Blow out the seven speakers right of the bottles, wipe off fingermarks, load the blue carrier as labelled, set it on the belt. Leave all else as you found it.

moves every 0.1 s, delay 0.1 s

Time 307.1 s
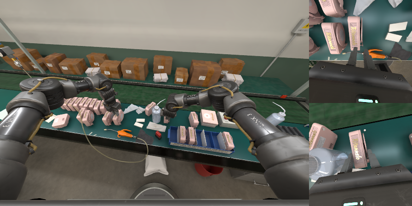C546 R525666380504584554600500493041e571570329 L427655369500600500593500463020e399561321 E500546

R501459500e503470503
R501451497
R502449493
R507457483500501500500
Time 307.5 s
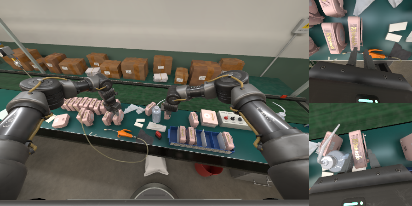C546 R525650380503584554600501493041e573559330 L427655369500600500593500463020e399561321 E500546

R513469471500502499500
R517484459500502499500
R520494451500503500500e510489499
R520499447500503500500e501484499
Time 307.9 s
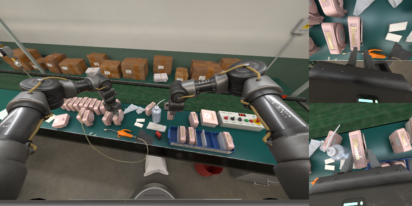C546 R530639367505584554600500491041e579549330 L427655369500600500593500463020e399561321 E500546

R521500446e494483500
R519500448500502500500e482481501
R516502452500503500500e471480501
R505504462e458482501
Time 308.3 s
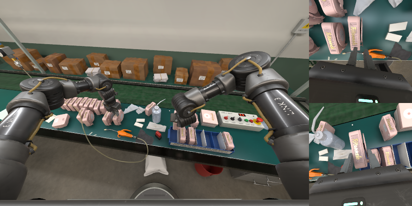C546 R538639346506584554599501487041e578543329 L427656369500600500593500463020e399562321 E500546

R494505473
R487505486499501499500
R486505494
R491503500
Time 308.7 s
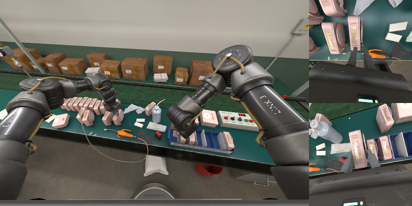C546 R537640337508584554599500485041e563539330 L427655369500600501593500463020e400561321 E500546

hold
hold
hold
hold
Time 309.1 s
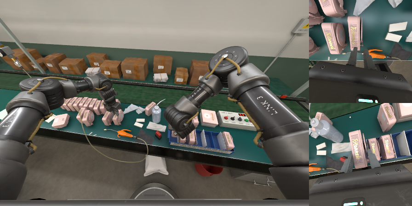C546 R535641337508584553599500485041e560540330 L427655369500600501593500463020e399561321 E500546

R500506500
R500513500
R500523500
R500531500
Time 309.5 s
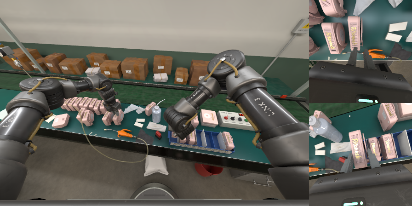C546 R535645337508584554599500486041e561542330 L427655369500600501593500463020e399561321 E500546

R500538499
R500539499e500536499
R500532499e500528499
R500523499
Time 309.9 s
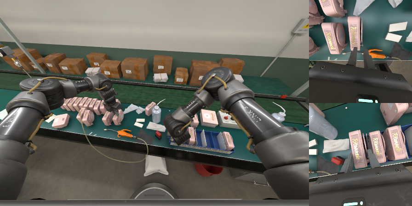C546 R535660337508584553599500485041e561557330 L427656369500600501593500463020e399561321 E500546

R500515499
R501510500e507514498
R500505500
R500502500500500500510
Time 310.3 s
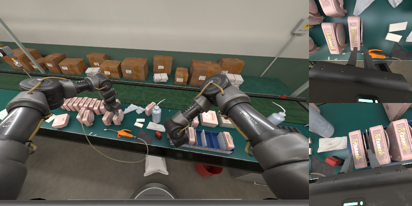C546 R535666337508584554599500485041e562563330 L427655369500600501593500463020e399561321 E500546

R500501499500500500509
hold
hold
hold
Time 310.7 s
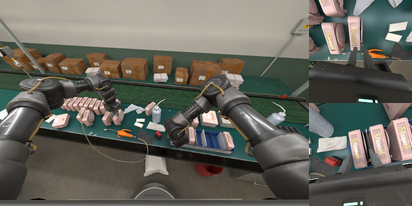C546 R535666337508584554599500485050e563565330 L427655369500600500593500463020e399561321 E500546

hold
R500494500 L500500500500502500536
R500488500 L499500500500505500500
R500479500 L497500501500509500500
R500473500 L496500501500514500500
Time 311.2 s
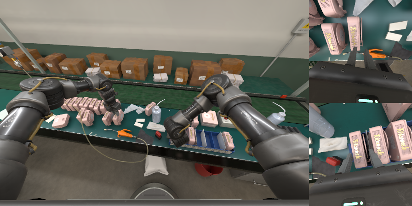C546 R535664337508584554599500485050e562563330 L427655369500600500592500461029e399561321 E500546

R500475500 L495500502500517500500
R500483500 L495500502500519500500
R500492500 L495500502500519500500
L495500502500519500500
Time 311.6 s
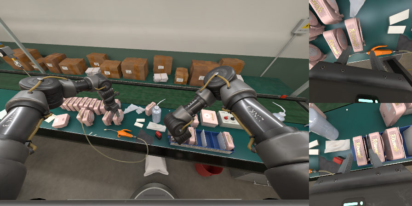C546 R535655337508584554599500485050e562555331 L425656370500600500581500441056e399560322 E500546

L495500502500520500500
L496500502500520500500
L496500502500519500500
L495500502500519500500
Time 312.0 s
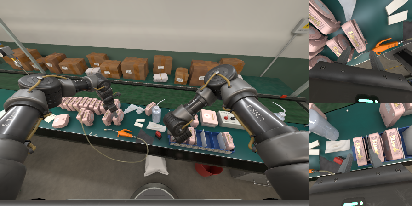C546 R535654337508584554599500485050e562554331 L423656371500600500562500421056e399559322 E500546

L495500502500520500500
L495501502501520500500e500494501
L496501501500519500500
L496500501500519500500
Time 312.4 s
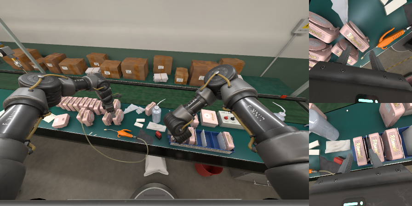C546 R535654337508584554599500485050e562555330 L421656372500600500538500407056e400557322 E500546

L496500502500519500500
L496500502500519500500
L496500502500519500500
L496500502500520500500
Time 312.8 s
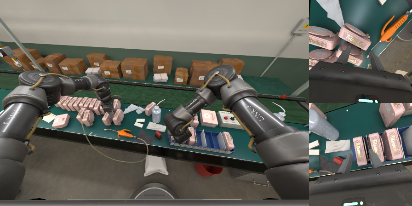C546 R535655337508584554599500485050e562555331 L420656373501600500511500401056e400556322 E500546

L496500502500520500500
L496500501500519501500
L495500501501519500500e497500499
L494500502501519500500e496503499
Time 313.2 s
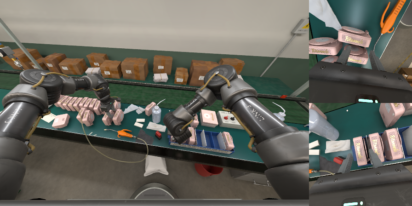C546 R535655337508584554599500485050e562555331 L418656373500600500484500401056e401555323 E500546

L493501502500519500500e498505499
L494502502500520500500e499504500
L494500503500520500500e499503499
L493500503500519500500e500502500
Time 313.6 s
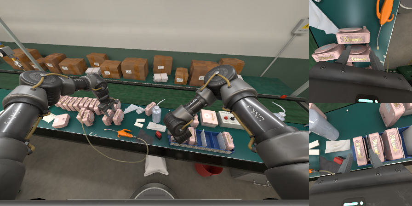C546 R535654337508584554599500485050e562555331 L416657374500600500457500410056e400556322 E500546

L494500502500519500500e501500501
L494501502500519500500e501501500
L494500502500519500500e500502500
L494501502500519501500e501503500
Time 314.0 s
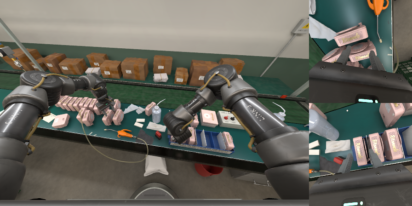C546 R535654337508584554599500485050e562555331 L413657375501600500434500425056e400557322 E500546

L495500502500520501500e502500500
L495500502500520500500e501501500
L495500502500520500500e500503500
L495500502500519500500
